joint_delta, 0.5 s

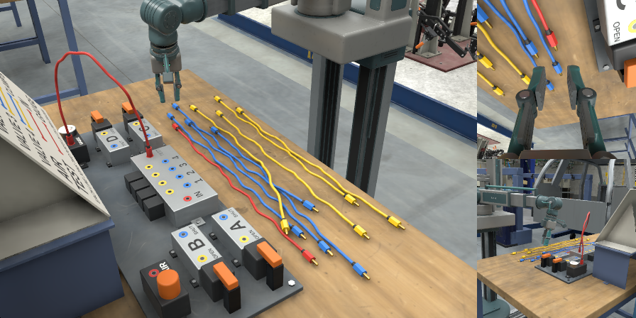R joints -14 90 95 61 -11 -97 -57, 633 99 109, -7 -21 -98, 94 -33 0, 25. Torso joints 700. Camera 1053 1131 633, -43 -71 -55, -85 53 -3

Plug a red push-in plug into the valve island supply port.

R423456499500368524370500
